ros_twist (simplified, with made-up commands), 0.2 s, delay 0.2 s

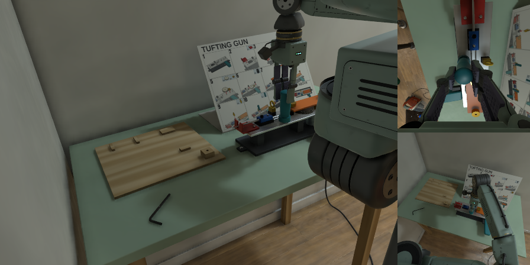R 564 -245 154, 0 0 -100, 97 -24 0, 29. Base. Camera 58 382 457, 75 -48 -46, -58 -81 -9

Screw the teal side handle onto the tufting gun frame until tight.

twist: {linear: {x: 0.000, y: 0.000, z: 0.000}, angular: {x: 0.00, y: 0.00, z: -1.10}}
gripper: {position: 0.045}
cmd_vel: {linear: {x: 0.000, y: 0.000}, angular: {z: 0.00}}
